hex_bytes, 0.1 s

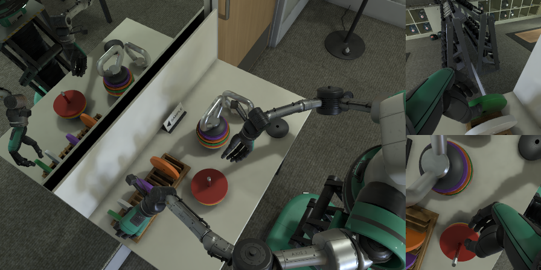R 46 1089 523, -67 57 -47, 35 81 47, 22, tips 15 28 124, 21 66 125, 4 65 125, -13 66 122, -27 67 110. L -307 1076 283, -47 85 25, 52 3 85, 23, tips 15 -28 124, 21 -65 125, 4 -66 125, -12 -66 121, -27 -68 109. Base. Camera 1240, -3 87 49, 100 4 0

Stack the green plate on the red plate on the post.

800800800800800800C5B8008008008008008008008008008008008008008008007DC8028647EF7FF7FDD817FF7F380080080D8007FF8127FC800800800800800800800800800
